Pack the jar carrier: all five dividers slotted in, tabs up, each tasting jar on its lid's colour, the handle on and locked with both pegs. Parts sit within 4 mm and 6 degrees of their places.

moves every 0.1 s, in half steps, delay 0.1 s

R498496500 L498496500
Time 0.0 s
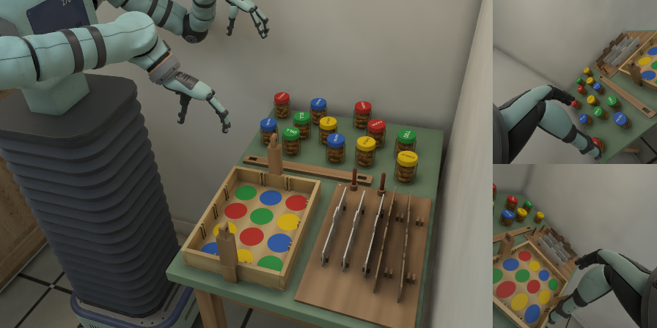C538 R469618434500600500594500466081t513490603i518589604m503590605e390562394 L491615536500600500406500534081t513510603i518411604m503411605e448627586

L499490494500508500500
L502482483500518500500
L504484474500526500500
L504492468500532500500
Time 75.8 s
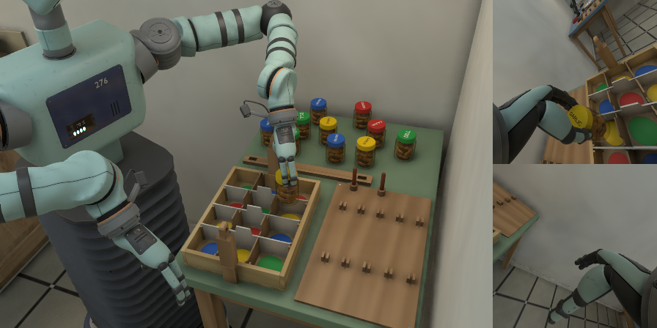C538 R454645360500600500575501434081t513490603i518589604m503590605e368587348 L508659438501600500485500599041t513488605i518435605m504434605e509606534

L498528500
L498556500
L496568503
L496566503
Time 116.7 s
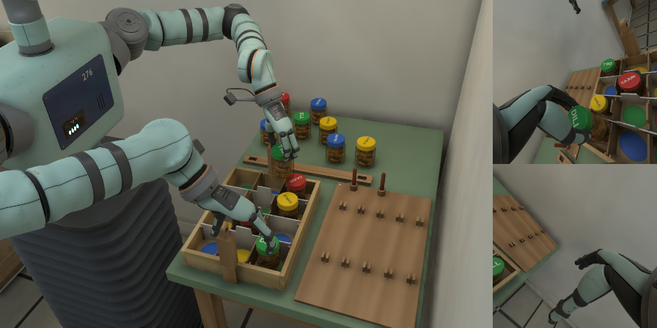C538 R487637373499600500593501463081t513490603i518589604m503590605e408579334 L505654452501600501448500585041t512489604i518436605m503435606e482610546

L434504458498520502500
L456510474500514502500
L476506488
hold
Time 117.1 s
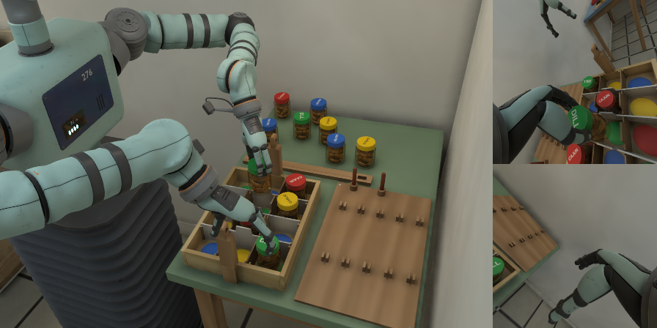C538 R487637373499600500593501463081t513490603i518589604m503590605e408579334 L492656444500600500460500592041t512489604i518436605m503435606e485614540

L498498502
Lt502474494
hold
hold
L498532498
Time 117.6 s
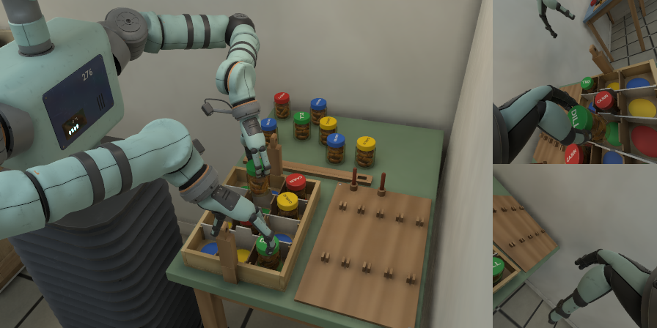C538 R487637373499600500593501463081t513490603i518589604m503590605e408579334 L492657444500600500460500592041t512489604i518436605m503435606e485614539

L496568497
L496580499
L498576502
L498556502
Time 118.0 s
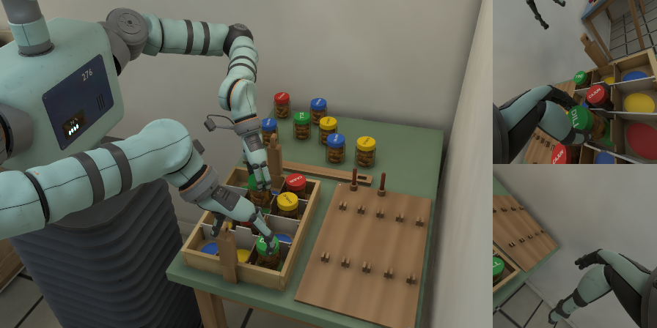C538 R487637373499600500593501463081t513490603i518589604m503590605e408579334 L492669443500600500460500592041t512489604i518436605m503435606e482623539

L498530502t502480497i499512498m501508498
L498512502t501493499i500504499m500503499
L498502500t500501500i500499500m500499500
Lt500501500
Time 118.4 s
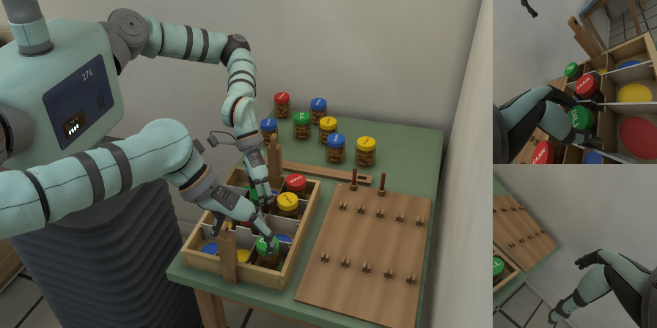C538 R487637373499600500593501463081t513490603i518589604m503590605e408579334 L492678444500600500460500591042t512490604i518436605m503435605e480628539

L498498500t500501500i500498500m500498500
Lt500501500i500497500m500497500
Lt500504500i500494500m500494500
Li500494500
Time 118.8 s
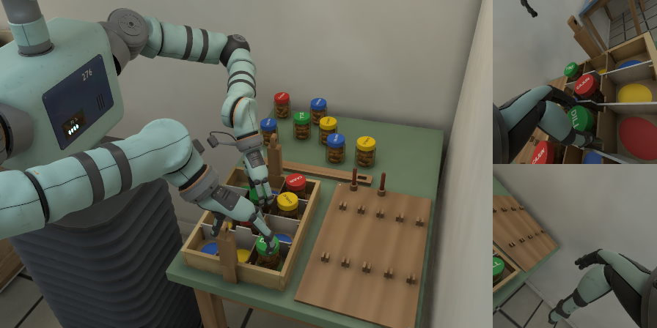C538 R487637373499600500593501463081t513490603i518589604m503590605e409579334 L492678444500600500460500591047t512492604i518433605m503432605e480628539

Lt500502500
Lt501500500
L500494502t500499500
L507470505t500499500i500498500
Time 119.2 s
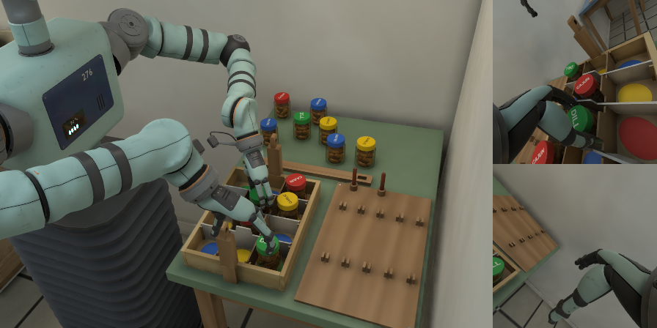C538 R487637373499600500593501463081t513490603i518589604m503590605e409579334 L492679444500600500460500591054t512495604i518429605m503428605e480628539

L523450510t500502500i500496500m500497500
L551456523t500503500i500496500m500496500
L575474535
L584486543
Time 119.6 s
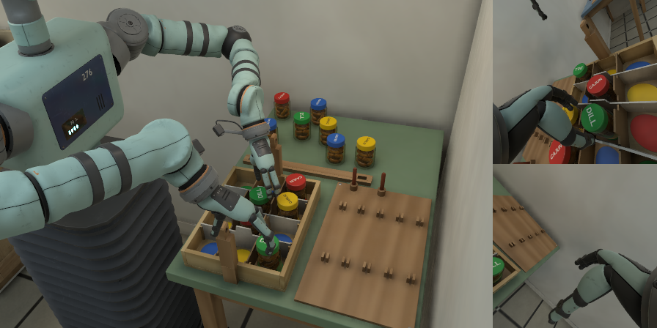C538 R487637373499600500593501463081t513490603i518589604m503590605e408579334 L498671446500600500460500592059t512496604i518425605m503425605e482622541

L585494549
L579496558
L572496565
L565496570
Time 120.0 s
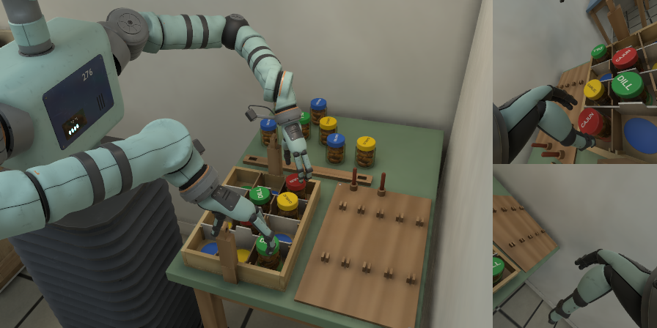C538 R487637373499600500593501463081t513490603i518589604m503590605e408579334 L517670457500600500460500592061t512497604i518424605m503424605e481616546

L560496575
L557498581
L553498582
L551498584
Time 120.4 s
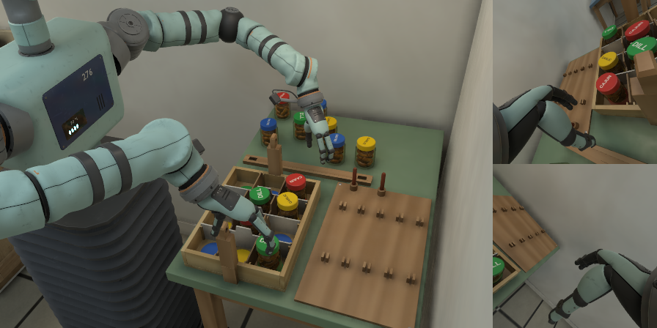C538 R487637373499600500593501463081t513490603i518589604m503590605e408579334 L532670474500600500460500592061t512497604i518424605m503424605e478614551

L549498581
L546502577
L540506565
L522514538
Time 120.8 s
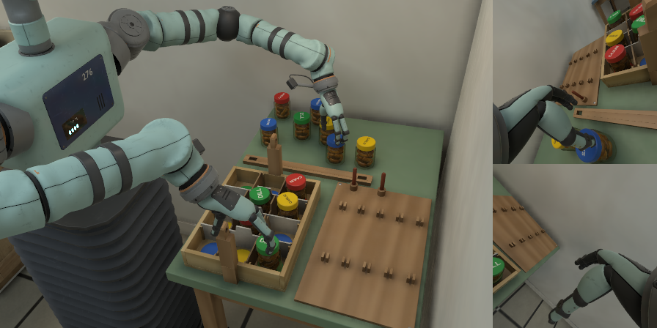C538 R487637373499600500593501463081t513490603i518589604m503590605e408579334 L543670492500600500460500592061t512497604i518424605m503424605e476614554

L504520511
L498512500
hold
L496496499
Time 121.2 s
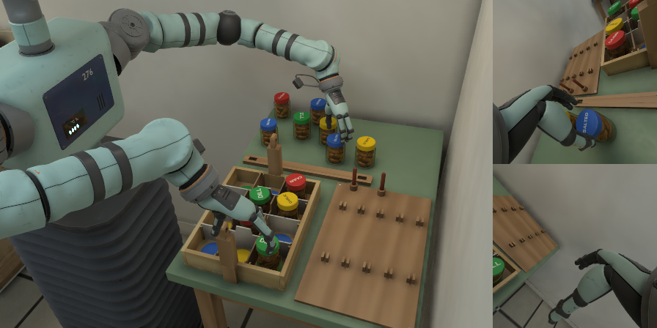C538 R487637373499600500593501463081t513490603i518589604m503590605e408579334 L547674497500600500460500592061t512497604i518424605m503424605e476617553

hold
hold
hold
L496516499t500494500i500504500m500505500
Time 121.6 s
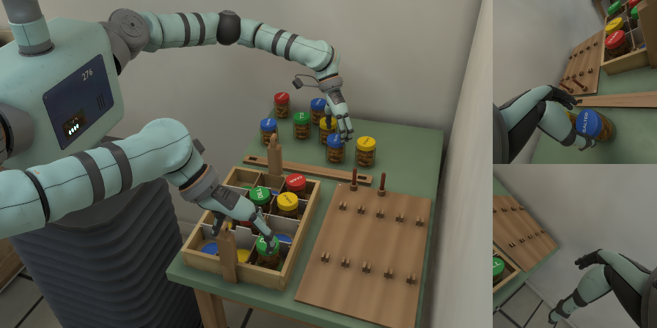C538 R487637373499600500593501463081t513490603i518589604m503590605e408579334 L546674497500600500460500592061t512497604i518424605m503424605e476617553

L494534501500498500500
L494528501i500504500m500505500
L496514499t500495500i500504500m500505500
L498504500t500496500i500505500m500505500
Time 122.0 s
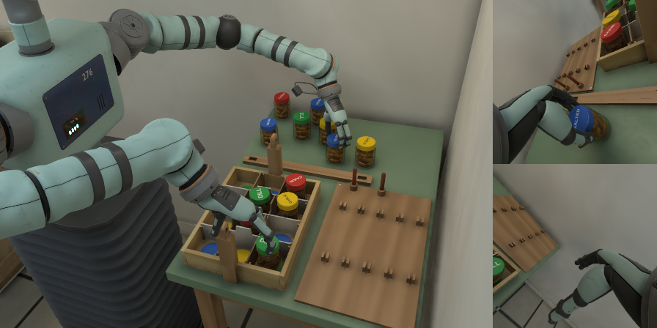C538 R487637373499600500593501463081t513490603i518589604m503590605e408579334 L546680497500600500459500591051t513492604i518428605m503429605e476619553

Lt500496500i500505500m500505500
Lt500501500i500505500m500505500
Li500505500m500501500
Lt500495500i500502500m500502500
Lt501483498i500507499m500504499
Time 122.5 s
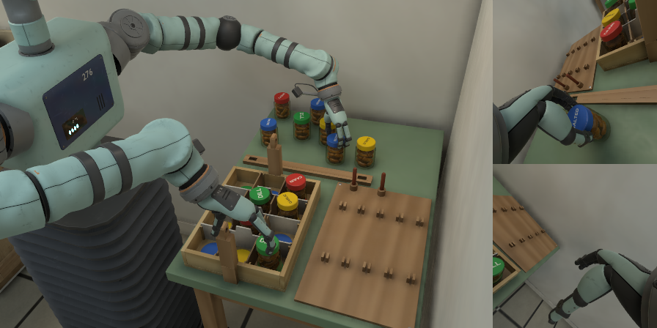C538 R487637373499600500593501463081t513490603i518589604m503590605e408579334 L546681497500600500459500591045t512491604i518434606m503433606e476620552

Lt502475495i499512498m501507498
Lt502474494i499514497m501509497
Lt502474494i499516496m501511497
hold
L496492497
L495466495t501481496i499512498m500508498
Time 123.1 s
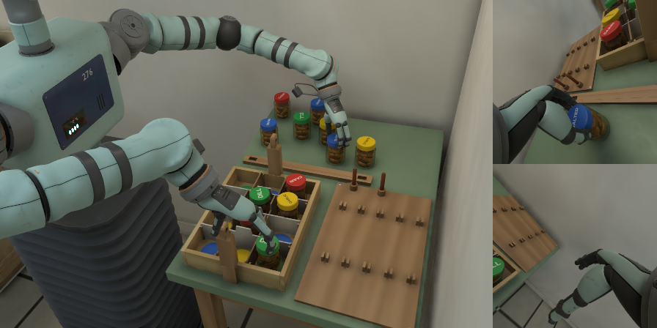C538 R487637373499600500593501463081t513490603i518589604m503590605e408579334 L546681497500600500459500591041t513488604i518434605m503434605e476620552

L491436490t501480496
L482418473500504500500t501478495i499513498m500509498
L473416455500506500500t502475494i500515497m501510498
L464428439500506500500t502474494i500516497
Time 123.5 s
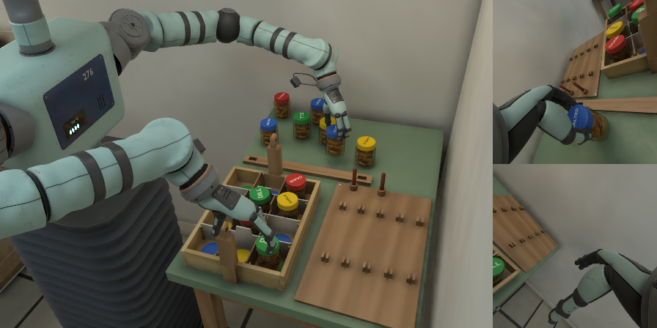C538 R487637373499600500593501463081t513490603i518589604m503590605e408579334 L544670494500600500460500592041t513488604i518434605m503434605e476614554

L455444428500508500500
L452458421498508500500
L451470417498508502500
L449480414500508502500
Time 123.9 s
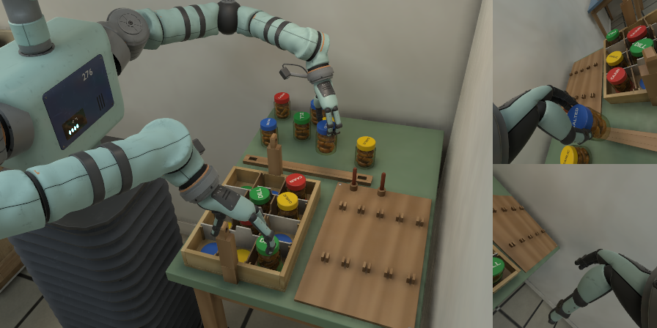C538 R487637373499600500593501463081t513490603i518589604m503590605e408579334 L536658479501600500465500594041t513488604i519435605m503434605e478609553

L448484414500510500500
L448488414500510500500e525500458
L448490414498510500500
L448492414498508500500
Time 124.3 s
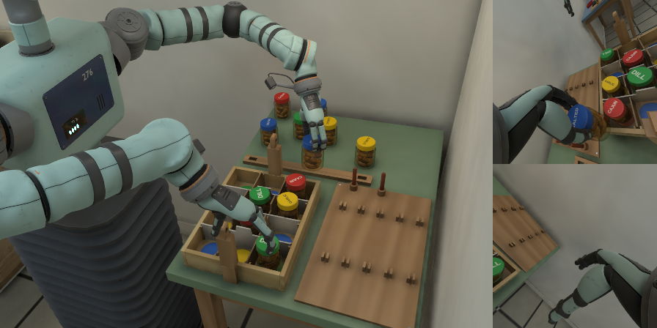C538 R487637373499600500593501463081t513490603i518589604m503590605e408579334 L525655460500600501471499596041t513488604i519435605m503434605e483609545

L448494414500508500500
L448494414500510500500
L449494414498510500500
L449496416498508500500
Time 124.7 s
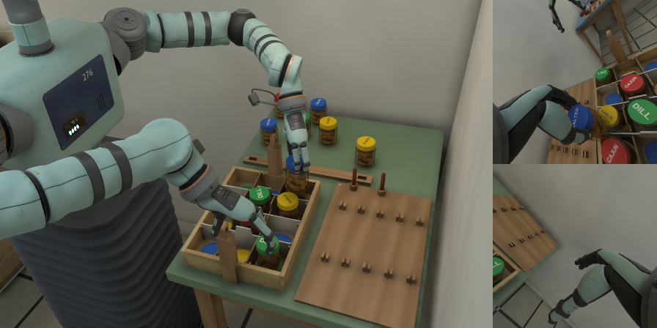C538 R487637373499600500593501463081t513490603i518589604m503590605e408579334 L514654441500600501478499598041t513488604i519435605m503434606e488610533

L450498421500508500500
L462502439500508500500
L474508461
L487504482
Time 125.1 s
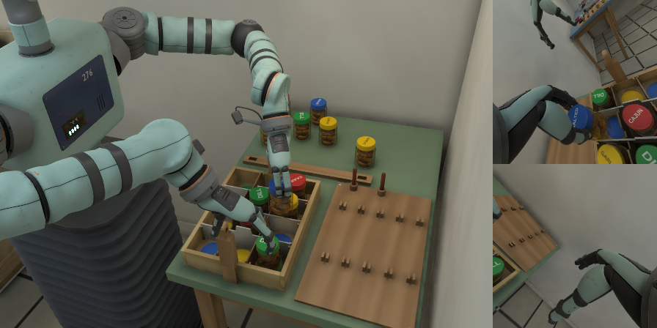C538 R487637373499600500593501463081t513490603i518589604m503590605e408579334 L504655424500600501484499599041t513488604i519435605m503434606e491612519

L494498497
hold
hold
hold
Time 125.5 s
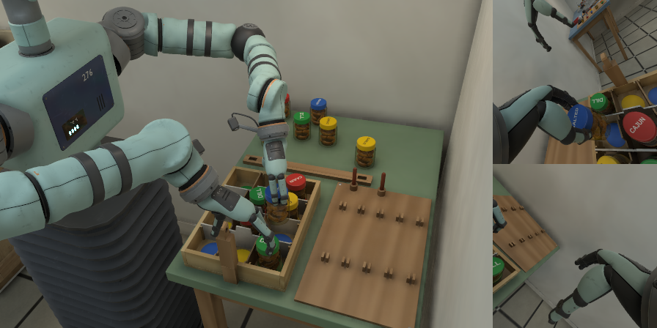C538 R487637373499600500593501463081t513490603i518589604m503590605e408579334 L502656421500600500485500599041t513488604i519435605m503434606e491613517

hold
L498496502
L497496504
hold
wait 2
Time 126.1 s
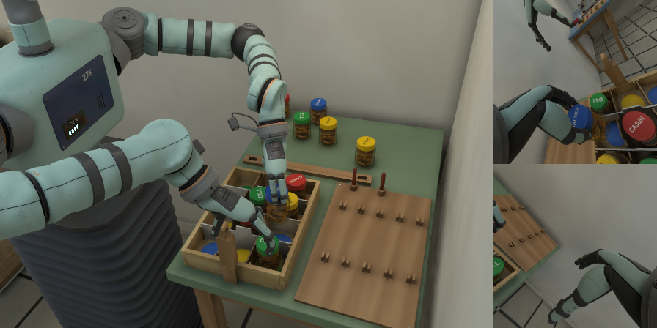C538 R487637373499600500593501463081t513490603i518589604m503590605e408579334 L502656421500600500485500599041t513488604i519435605m503434606e491613517

L500532502
L499568504
L497582504
L497578504
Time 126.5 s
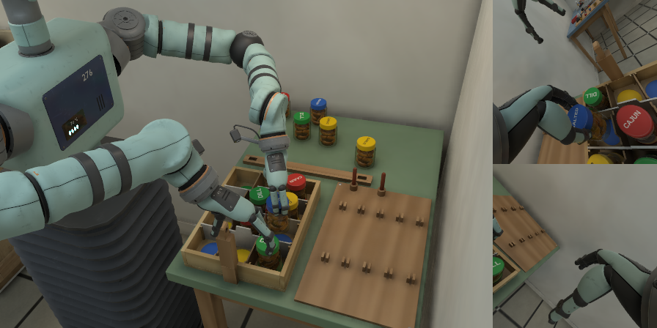C538 R487637373499600500593501463081t513490603i518589604m503590605e408579334 L502667422500600500485500599041t513488604i519435605m503434606e490618517

L498554502
L498532502t502480496i499512498m500508498
L498514502t500493500i500504500m500503500
Lt500501500i500499500m500499500
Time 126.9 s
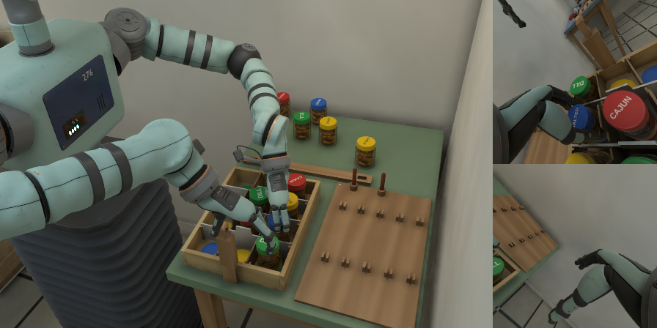C538 R487637373499600500593501463081t513490603i518589604m503590605e408579334 L503678422500600500485500599041t513488604i519434605m503434606e487626516

L498498502t500501500i500499500m500499500
Lt500501500i500498500m500498500
Lt500502500i500498500m500498500
Lt500506500i500495500m500494500
Lt500505500m500496500
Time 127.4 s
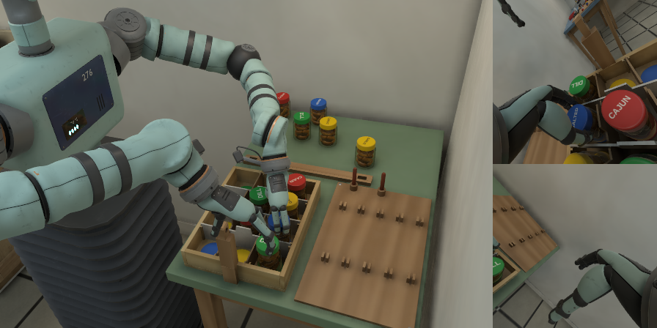C538 R487637373499600500593501463081t513490603i518589604m503590605e408579334 L502679422500600500485500599048t513491605i519431605m503431606e487626516

L498494502t500502500i499497500
L498468502
L499440506t500502500i499497500m500498500
L512440535500494500500t500503500i500496500m500496500
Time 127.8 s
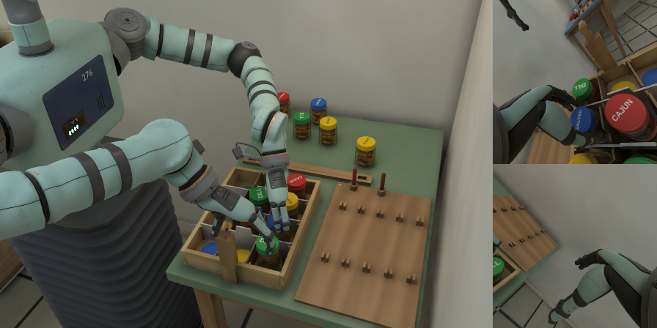C538 R487637373499600500593501463081t513490603i518589604m503590605e408579334 L502674422500600500485500599055t513495605i518427605m503427606e488625517

L528456565500486500500
L534476585500482500500
L537490593500480500500
L539496596500478500500
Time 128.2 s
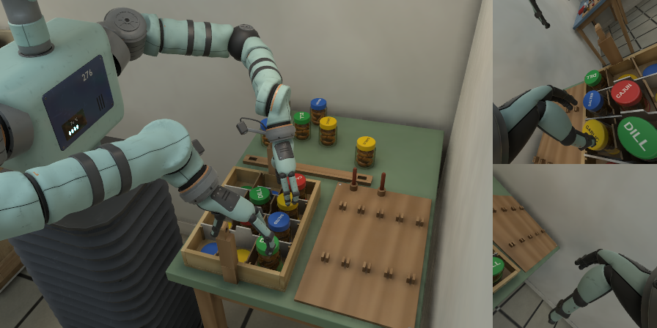C538 R487637373499600500593501463081t513490603i518589604m503590605e408579334 L509666436500600500474500597061t513497605i518424605m503424606e488618528

L537498593500478502500
L533498595500480500500
L526498598500480500500
L516498598500478500500
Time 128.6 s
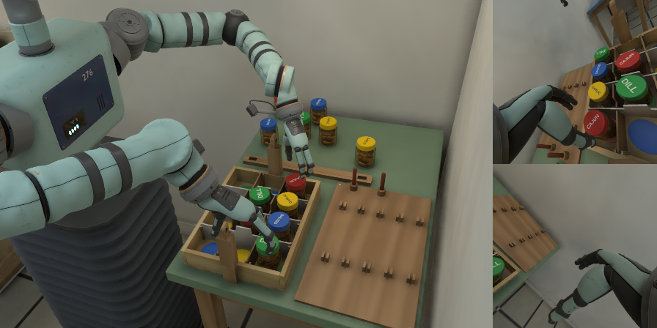C538 R487637373499600500593501463081t513490603i518589604m503590605e408579334 L517667458500600499458501591061t513497605i518424605m503424606e482614545

L507498601502476500500
L497496601502478500500
L487498599500478500500
L478498596500478500500
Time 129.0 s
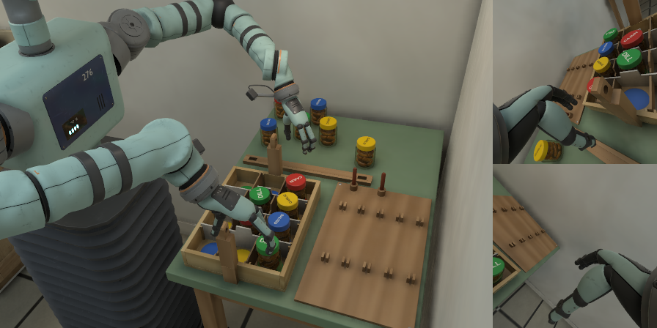C538 R487637373499600500593501463081t513490603i518589604m503590605e408579334 L518666480500600499443501582061t513497605i518424605m503424606e472607561

L470498594502478500500
L464498593502480500500
L460498593500480500500
L456500592500480502500
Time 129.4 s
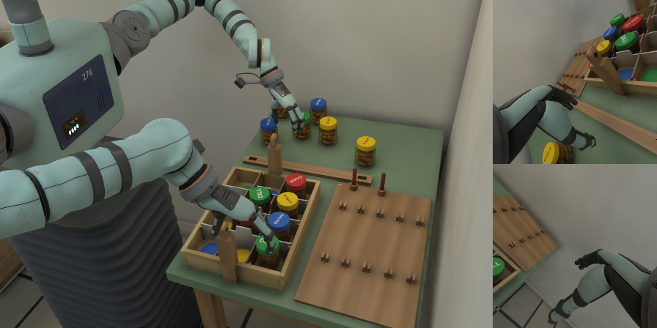C538 R487637373499600500593501463081t513490603i518589604m503590605e409579334 L512667502501600500430501572061t513497605i518424605m503424606e459594573

L456504590500480502500
L463514577502482500500
L469526562502486500500
L480530535500492500500
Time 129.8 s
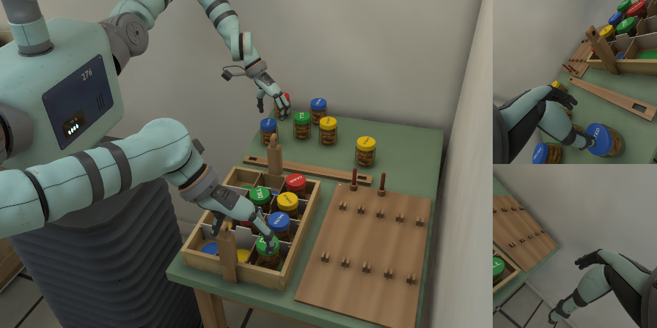C538 R487637373499600500593501463081t513490603i518589604m503590605e409579334 L503669520500600500421501561061t513497605i518424605m503424606e447579576

L492528513
L498516502
hold
hold
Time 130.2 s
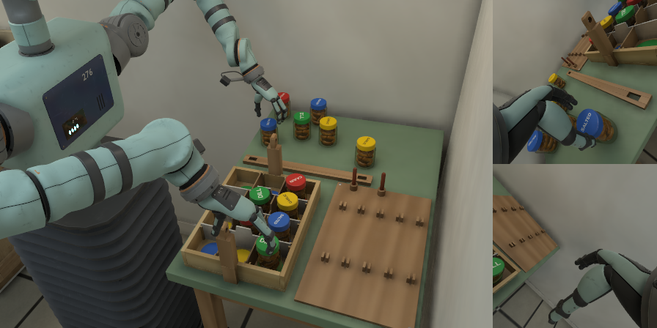C538 R487637373499600500593501463081t513490603i518589604m503590605e409579334 L502675523500600499419501559061t513497605i518424605m503424606e447580576

hold
hold
L496498499
hold
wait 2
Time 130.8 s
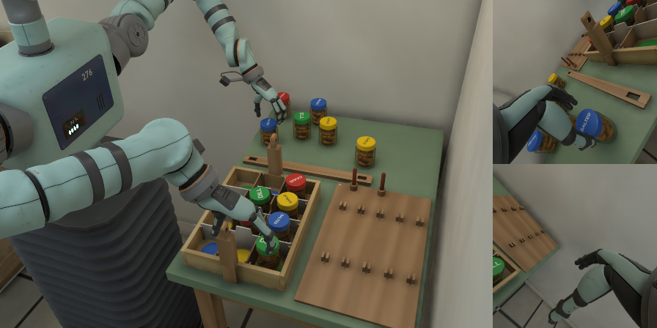C538 R487637373499600500593501463081t513490603i518589604m503590605e409579334 L502675523500600499419500559061t513497605i518424605m503424606e447580576

hold
L496496497
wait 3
L492498499502498500500
L490500498t500498500i500503500m501502500
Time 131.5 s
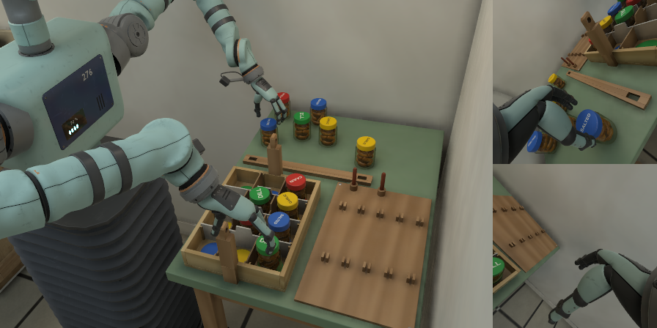C538 R487637373499600500593501463081t513490603i518589604m503590605e409579334 L502675523500600499419500559061t513497605i518424605m503424606e447580576

L492514499500498500500t500496500i500505500m501505500
L494528499t500496500
L498526500t500496500i500505500m500505500
L498514500t500496500i500505500m500505500
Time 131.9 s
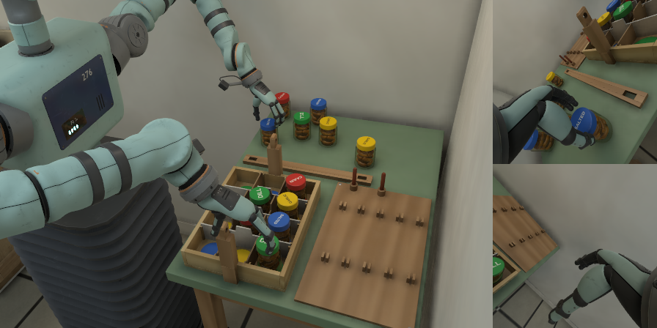C538 R487637373499600500593501463081t513490603i518589604m503590605e409579334 L501678523500600500419500558054t513494605i518428605m504427606e448583577

L496504499t500496500i500505500m500505500
Lt500496500i500505500m500506500
Lt500496500i500505500m500506500
Li500502500m500502499
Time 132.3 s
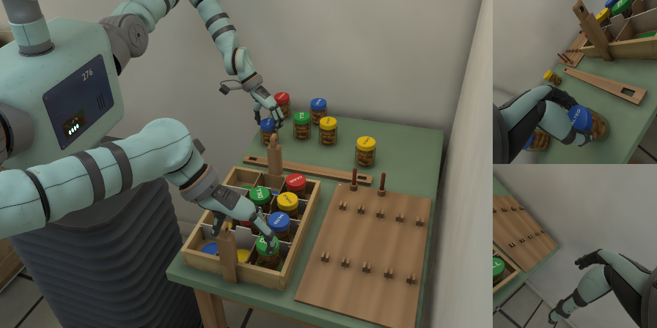C538 R487637373499600500593501463081t513490603i518589604m503590605e409579334 L501681523500600500419500558045t513491605i518433605m504433606e448585577

Lt501486498i500507499m500504498
Lt501477496i499513498m500507498
Lt502475495i499515497m500508498
Lt501474494i499517496m500511497
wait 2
L491470482500508500500t501482497i500512498m500508499
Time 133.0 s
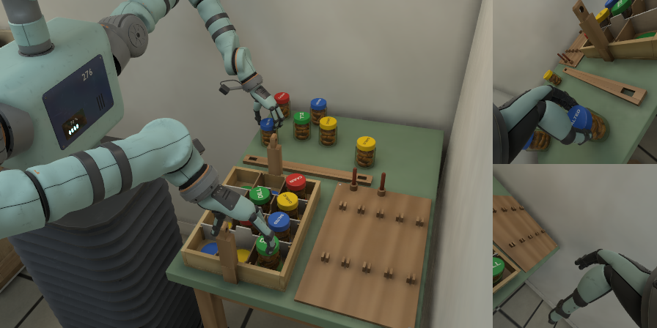C538 R487637373499600500593501463081t513490603i518589604m503590605e409579334 L501681523500600500419500558041t513488604i518436605m503434605e448585577

L484444463500516500500
L476444439500526500500
L469454422500534500500t501479496i499513498m501509498
L466464415500536500500t501476495i499515497m501510497
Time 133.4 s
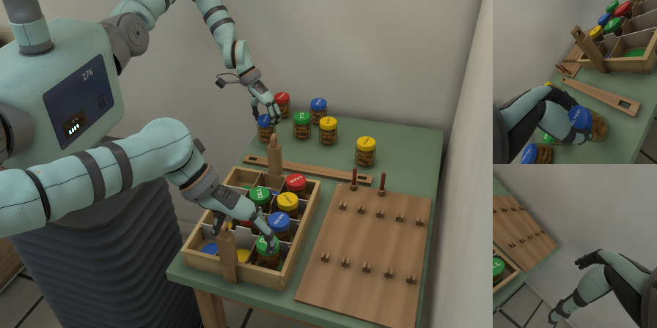C538 R487637373499600500593501463081t513490603i518589604m503590605e409579334 L498672515500600500426500567041t513489605i518436605m503434606e448581576

L466472413500538500500t502474494i499516496m501511497
L468476413500538500500
L468478413498538500500
L466480413498538500500
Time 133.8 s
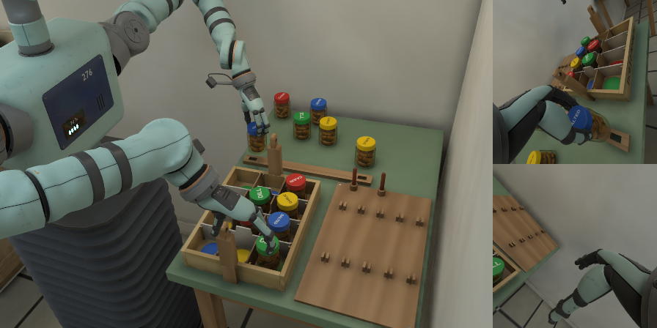C538 R487637373499600500593501463081t513490603i518589604m503590605e409579334 L491666496500600501448499585041t513489605i518436605m504434606e453587575

L466480413500536500500e554548470
L466482413500536500500
L468482413498538500500
L468482415498538502500
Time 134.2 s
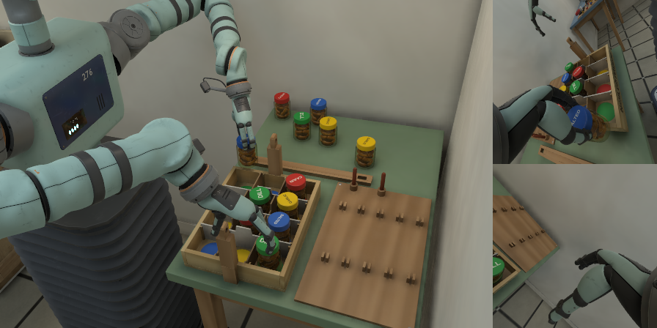C538 R487637373499600500593501463081t513490603i518589604m503590605e409579334 L484663477500600501475499597041t513489605i518436605m504434606e465599568

L468484415500536500500
L466484413500536500500
L466482413498536500500
L468482415498536500500
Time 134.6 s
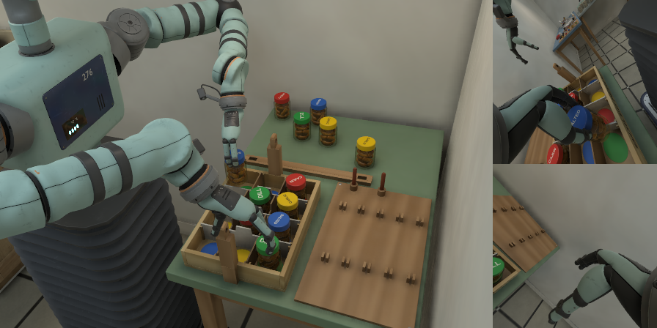C538 R487637373499600500593501463081t513490603i518589604m503590605e409579334 L477660458500600501503499600041t513489605i518436605m504434606e478608553

L468484415500538500500
L466484415500538500500
L466484415498536500500
L468484415498536500500
